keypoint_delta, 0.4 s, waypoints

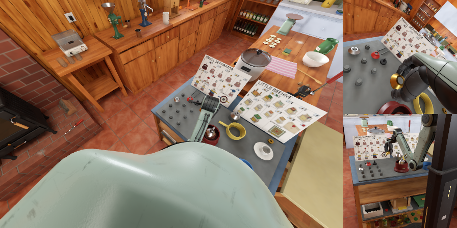R 225 655 435, 0 100 1, 50 -1 87, 51, tips 20 20 149, 31 90 150, 8 90 150, -13 52 67. Base. Camera 852, 0 85 52, 100 0 0

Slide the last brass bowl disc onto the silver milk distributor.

R550498374503499514500500480t501510499i499495499m500496499r500500500 B500500500
